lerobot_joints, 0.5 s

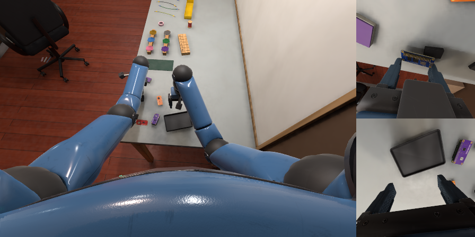R joints -23 20 95 0 -115 23, 503 -34 893, 0 0 -100, 0 100 0, 94. L joints -6 40 45 -18 -87 -85, 656 220 818, 1 31 -95, -100 4 0, 62. Torso joints 680. Camera 92 -2 1585, 43 -2 -90, -4 -100 0
{"right_j1.pos": -23.2, "right_j2.pos": 19.7, "right_j3.pos": 95.5, "right_j4.pos": 0.0, "right_j5.pos": -115.1, "right_j6.pos": 23.2, "right_grip.pos": 100, "left_j1.pos": -6.4, "left_j2.pos": 40.3, "left_j3.pos": 45.2, "left_j4.pos": -17.9, "left_j5.pos": -87.1, "left_j6.pos": -84.8, "left_grip.pos": 66, "t1.pos": 680.4}

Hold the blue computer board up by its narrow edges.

{"right_j1.pos": -19.8, "right_j2.pos": 18.8, "right_j3.pos": 96.5, "right_j4.pos": 15.1, "right_j5.pos": -113.7, "right_j6.pos": 45.2, "right_grip.pos": 82, "left_j1.pos": -8.3, "left_j2.pos": 28.0, "left_j3.pos": 71.8, "left_j4.pos": -16.1, "left_j5.pos": -98.6, "left_j6.pos": -83.0, "left_grip.pos": 53, "t1.pos": 680.4}
